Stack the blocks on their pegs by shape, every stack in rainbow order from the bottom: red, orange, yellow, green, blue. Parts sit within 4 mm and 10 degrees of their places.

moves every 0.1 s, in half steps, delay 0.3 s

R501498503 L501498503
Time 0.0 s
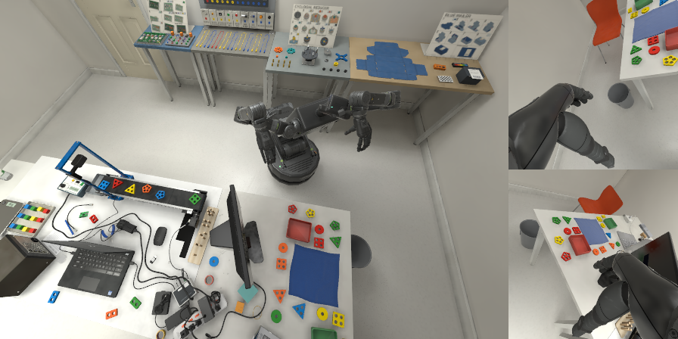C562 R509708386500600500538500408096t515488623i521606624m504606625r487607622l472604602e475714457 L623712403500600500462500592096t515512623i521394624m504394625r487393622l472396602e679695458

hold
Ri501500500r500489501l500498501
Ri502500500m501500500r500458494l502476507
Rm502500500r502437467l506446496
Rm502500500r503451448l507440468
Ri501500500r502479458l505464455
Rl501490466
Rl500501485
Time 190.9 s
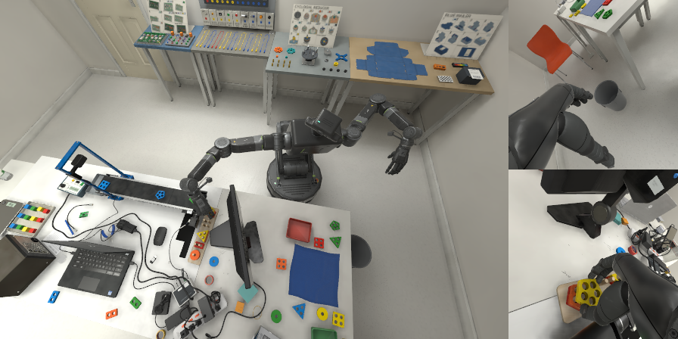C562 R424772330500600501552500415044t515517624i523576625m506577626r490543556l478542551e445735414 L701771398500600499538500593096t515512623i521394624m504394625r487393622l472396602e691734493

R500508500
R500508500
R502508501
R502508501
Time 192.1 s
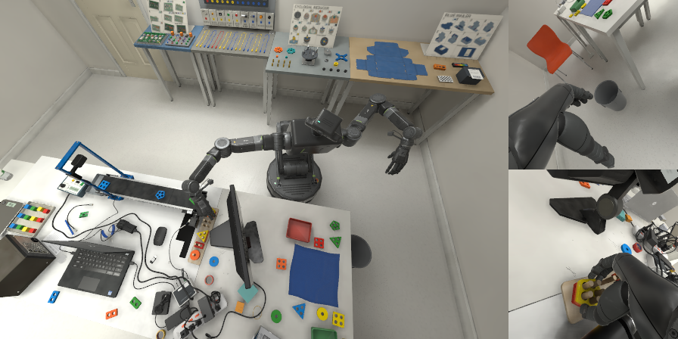C562 R424778330500600500552500415044t515517624i523576625m506577626r490543556l478542551e444737415 L701771398500600499538500593096t515512623i521394624m504394625r487393622l472396602e691734493

Rt500504500i500498500m500498500
Rt500499500i500501500m500501500
Rt500499500i500502500m500501500
Rt500499500i500502500m500502500
Rt500498500i500502500m500503500
R502494501t500496500i500504500m500504500
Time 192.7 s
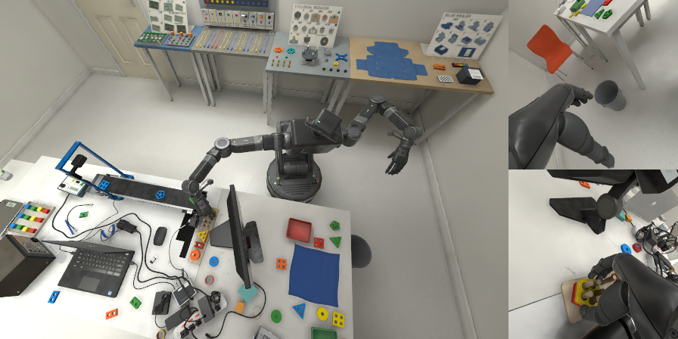C562 R424778330500600500552500415048t515515624i524578626m506579626r490543556l478542551e444737415 L701771398500600499538500593096t515512623i521394624m504394625r487393622l472396602e691734493

R502482501i500503500r500499501l500500501
R502468501m500501500r500498504l500499504
R505442504500502500500l500499503
R513424511500504500500r500499506l501498505
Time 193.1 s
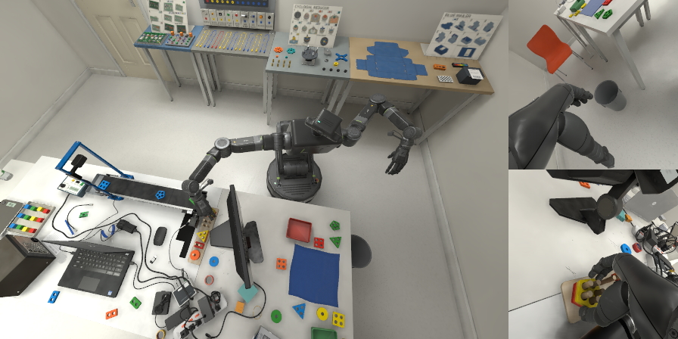C562 R424777330500600501552500415055t515512624i524582626m506582626r490543556l478542551e444737415 L701771398500600499538500593096t515512623i521394624m504394625r487393622l472396602e691734493

R532428534500508500500r500499505l500500503
R553444557500512500500r500499504l500500503
R567462566500516500500t500501500r500500502l500500502e500576556
R577472568500520500500r500500502e504566551
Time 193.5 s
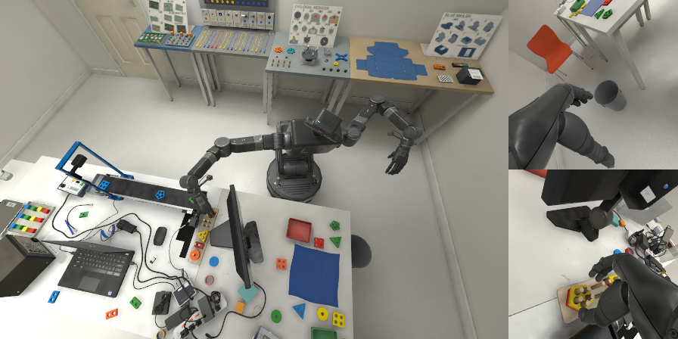C562 R427763333500600500549500413056t515511624i524582626m506582626r490541563l478540557e444738418 L701771398500600499538500593096t515512623i521394624m504394625r487393622l472396602e691734493

R585480564503522499500
R587482559503522499500l501500501
R592488550503522499500
R597492543501524498500l500499501
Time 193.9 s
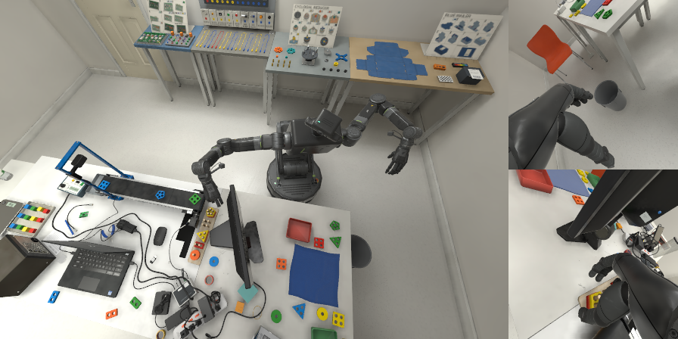C562 R442757347500600499537500407055t515512624i524582626m506582626r490540565l478540558e445753429 L701771399500600499538500593096t515512623i521394624m504394625r487393622l472396602e691734493

R599494531501524498500
R604496520503526499500
R606500502503526499500
R604502486501524498500
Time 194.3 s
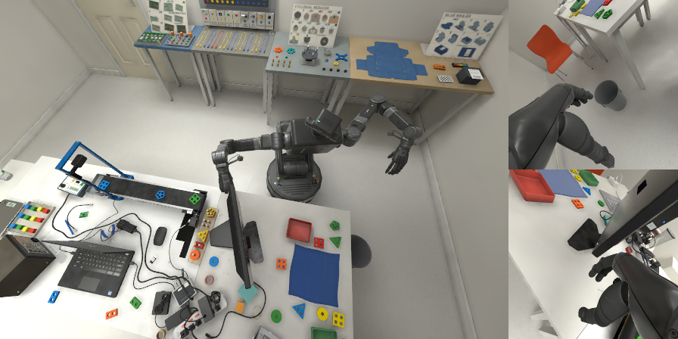C562 R462755357500600499519499402055t515512624i524582626m506582626r490540566l478539560e447761433 L701771399500600499538500593096t515512623i521394624m504394625r487393622l472396602e691734493

R600504467501524498500
R589504451501524498500
R581504434501524498500
R568506421501524498500
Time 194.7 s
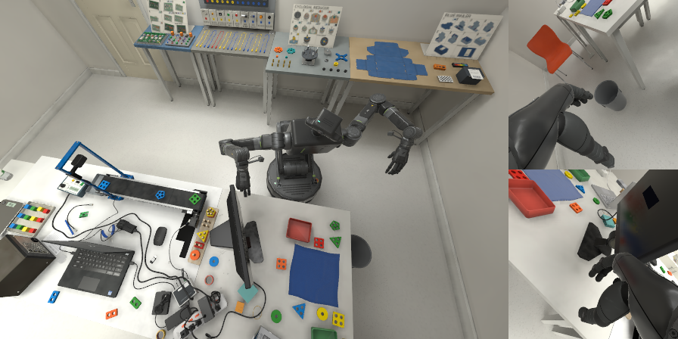C562 R484755354499600500500500400055t515512624i524582626m506582626r490540566l478539560e445753428 L701771399500600499538500593096t515512623i521394624m504394625r487393622l472396602e691734493

R555506412498522499500
R544504406498520499500e526412414
R529502406498516499500
R516504414499514497500
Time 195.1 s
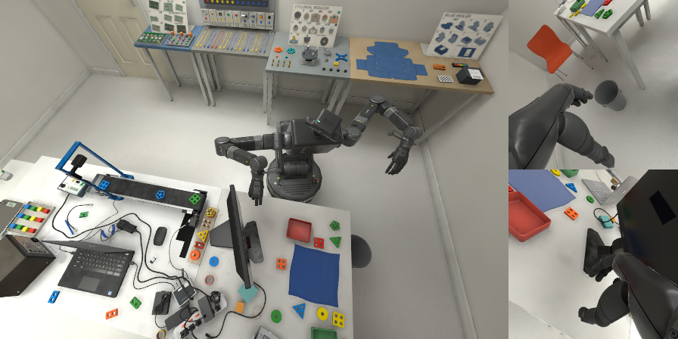C562 R499756339499600501483501401055t515512624i524582626m506582626r490540566l478539560e445729412 L701771398500600499538500593096t515512623i521394624m504394625r487393622l472396602e691734493

R503500430498510499500
R497498452498506499500
R497498475
R497498492
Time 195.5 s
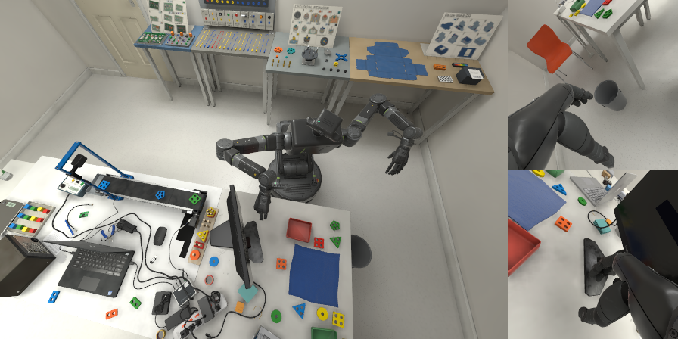C562 R504757321500600501473501404055t515512624i524582626m506582626r490540566l478539560e452717397 L701771398500600500538500593096t515512623i521394624m504394625r487393622l472396602e691734493

hold
hold
B500501501
B500507507
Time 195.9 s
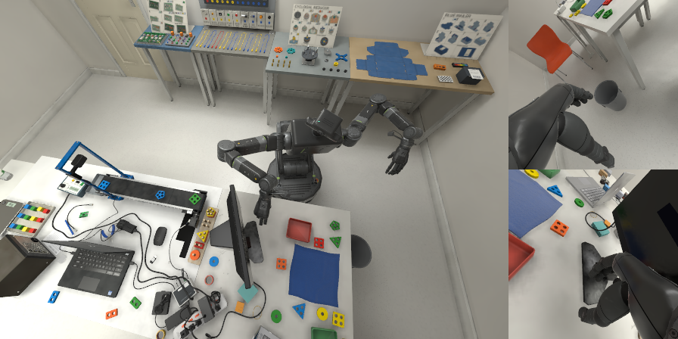C562 R504757317500600500472500404055t515512624i524582626m506582626r490540566l478539560e453716396 L701771398500600499538500593096t515512623i521394624m504394625r487393622l472396602e691734493

B499520518
B498534530
R512492502 B497546540
B497555549
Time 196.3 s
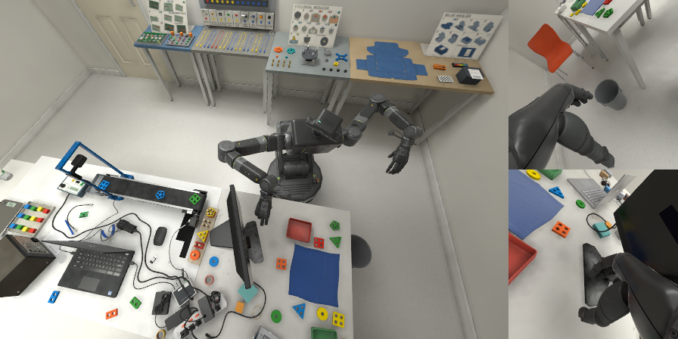C562 R509758316501600500474500403055t515512624i524582626m506582626r490540566l478539560e458716393 L705770401501600500536500593096t515512623i521394624m504394625r487393622l472396602e694734496

B496559554
B495560556
B495559553
B497553548
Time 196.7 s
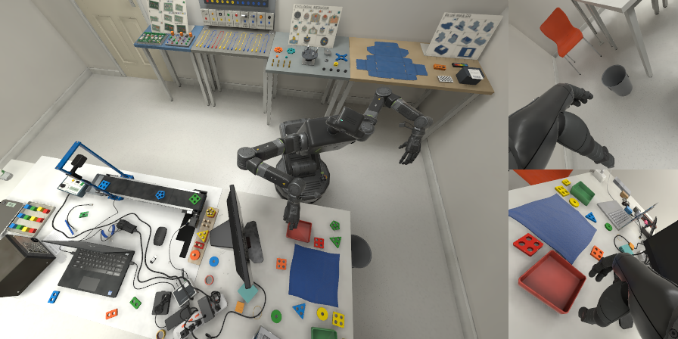C562 R553757310500600500488500401055t515512624i524582626m506582626r490540566l478539560e490716379 L734771422500600500522500597096t515512623i521394624m504394625r487393622l472396602e709734514

B498543539
B498532530
B499518516
hold
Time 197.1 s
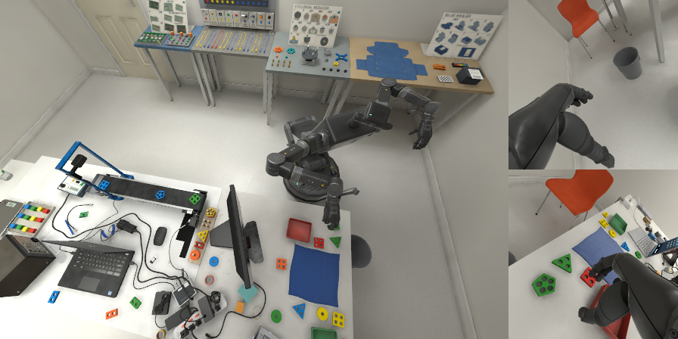C562 R597757312499600500503500400055t515512624i524582626m506582626r490540566l478539560e524716371 L760771449500600499508501600096t515512623i521394624m504394625r487393622l472396602e722734535

hold
hold
hold
hold
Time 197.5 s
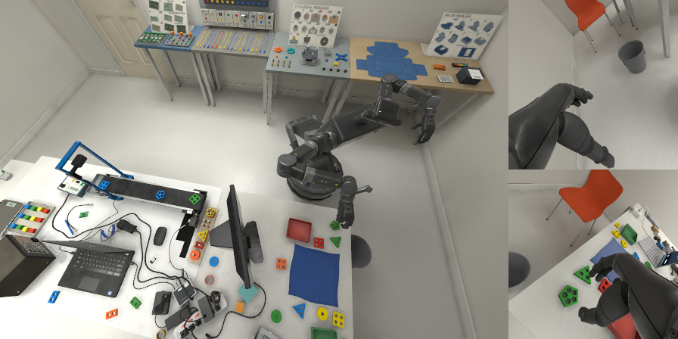C562 R604757312500600500505500400055t515512624i524582626m506582626r490540566l478539560e531717370 L764771454500600499505501600096t515512623i521394624m504394625r487393622l472396602e724734540

hold
hold
hold
R497510480t500495500i500505500m501505500
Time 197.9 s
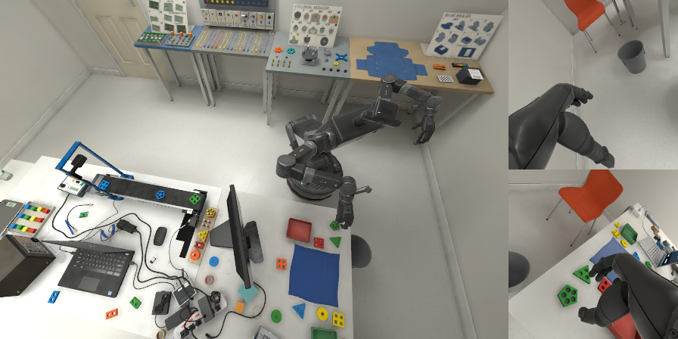C562 R605757312500600500505500400055t515512624i524582626m506582626r490540566l478539560e531716370 L764771454500600500505500600096t515512623i521394624m504394625r487393622l472396602e724734540

R496524456
R493540433
R493550422m500501500
R493552422
R493548429
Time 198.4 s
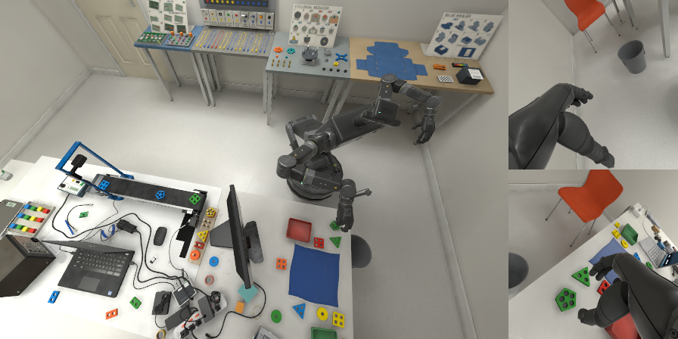C562 R604761306500600500506500400063t515508625i524586626m507586626r490540566l478539560e533717367 L764771454500600500505500600096t515512623i521394624m504394625r487393622l472396602e724734540

R495538447
R496528464
R498514482
R498502495
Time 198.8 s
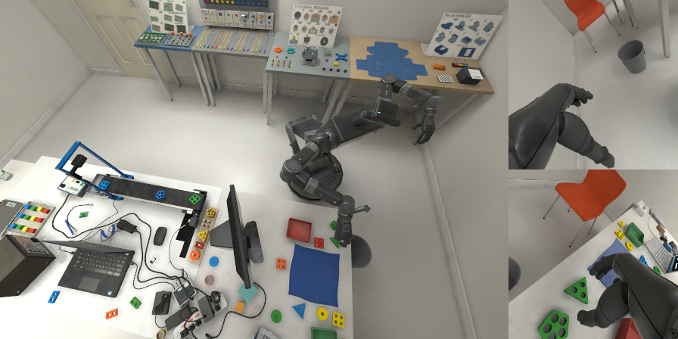C562 R603771290500600501505501400065t515507624i524587626m507587626r490540566l478539560e539718362 L764771454500600500505500600096t515512623i521394624m504394625r487393622l472396602e724734540

hold
hold
hold
hold
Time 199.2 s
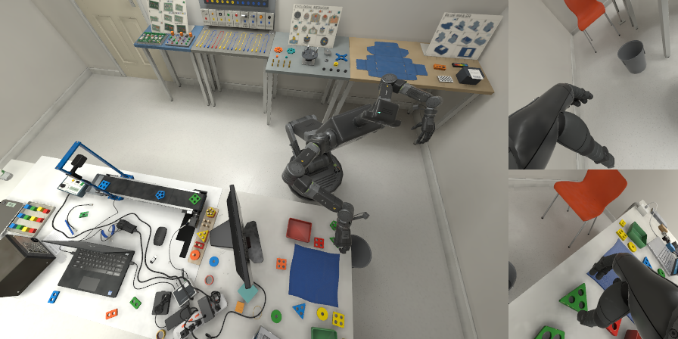C562 R603774286500600500505500400065t515507624i524587626m507587626r490540566l478539560e540718361 L764771454500600500505500600096t515512623i521394624m504394625r487393622l472396602e724734540

hold
R501498503
hold
R499498502500498500500
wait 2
R500512500
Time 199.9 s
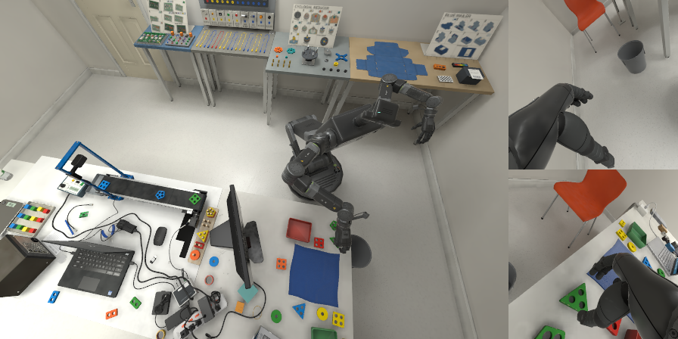C562 R603774287500600500506500400065t515507624i524587626m507587626r490540566l478539560e539718361 L764771454500600500505500600096t515512623i521394624m504394625r487393622l472396602e724734540

R499528502e497516497
R499538502
R499536502
R499530502
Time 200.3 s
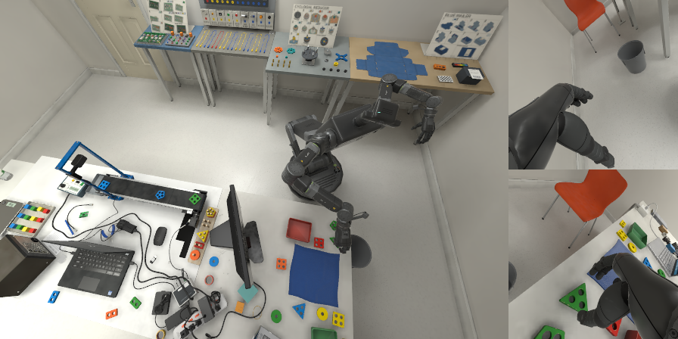C562 R603776286500600500506500400065t515507624i524587626m507587626r490540566l478539560e539720360 L764771454500600500505500600096t515512623i521394624m504394625r487393622l472396602e724734540

R499520502
R499512502
R499506502
hold
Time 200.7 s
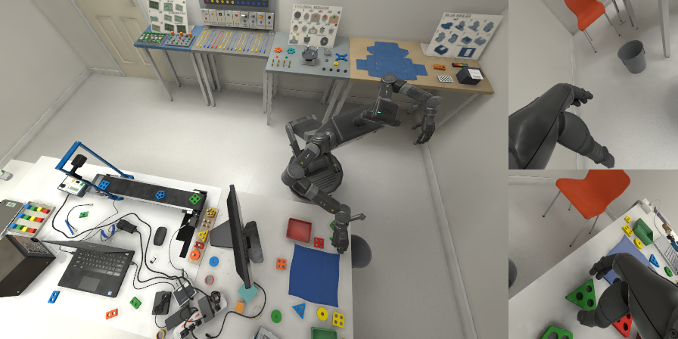C562 R603784287500600500506500400065t515507624i524587626m507587626r490540566l478539560e539722360 L764771454500600500505500600096t515512623i521394624m504394625r487393622l472396602e724734540

hold
Rt500503500i500498500m500497500
Rt500508500i500492500m500492500
R500498500498500499500t500512500i500489500m500488500
Rt500511500i500488500m500488500
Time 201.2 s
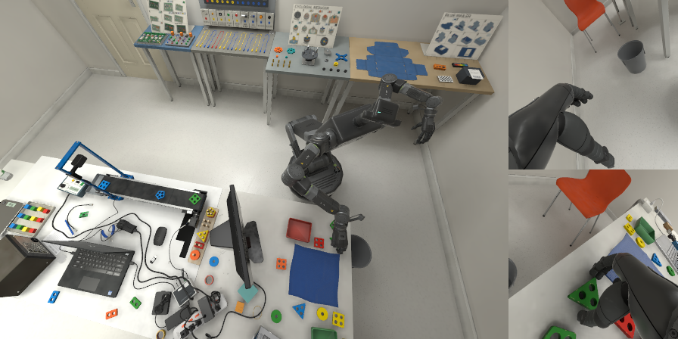C562 R603785287500600500506500400065t515507624i524587626m507587626r490540566l478539560e540722359 L764771454500600500505500600096t515512623i521394624m504394625r487393622l472396602e724734540

Rt500502500
Rt501504499i499499499m500499499l501500499
Rt501512498i499498499m500498498r500500497l501500497
Rt502518497i499496499m500497498
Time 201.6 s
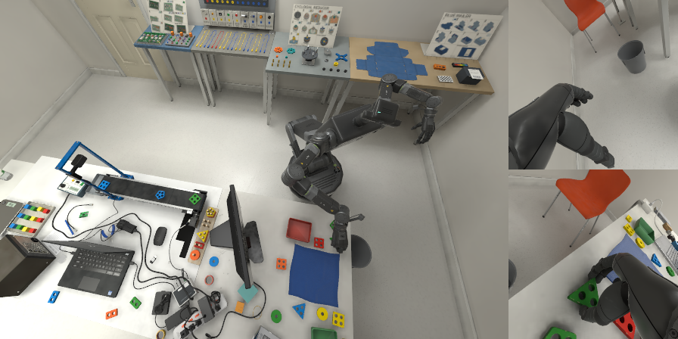C562 R603785286500600499506499400047t514515625i524577626m506576626r490540566l478539560e539722359 L764771454500600500505500600096t515512623i521394624m504394625r487393622l472396602e724734540

Rt501515498i499494499m500494498r500500497l501500497
Rt501515498i498490499m500490498r500500497l501501497
hold
Rr500500497l500500498
